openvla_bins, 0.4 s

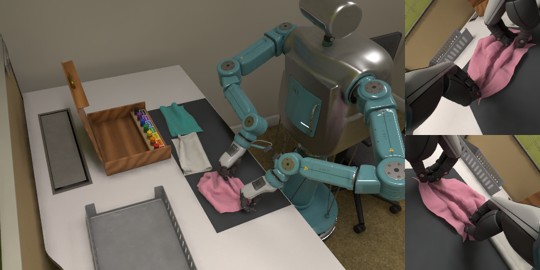R 91 152 1275, -7 75 66, -82 33 -47, 0, tips 18 38 122, 20 53 124, 4 43 123. L 156 242 1172, -6 78 63, 96 -12 24, 0, tips 19 -37 123, 21 -51 124, 4 -43 123. Base. Camera 955, 5 -76 -65

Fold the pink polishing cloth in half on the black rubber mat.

128 111 112 126 128 127 0 128 128 128 128 127 128 128 128 128 127 110 113 130 128 128 1 128 128 128 128 128 128 128 128 128 128 128 128
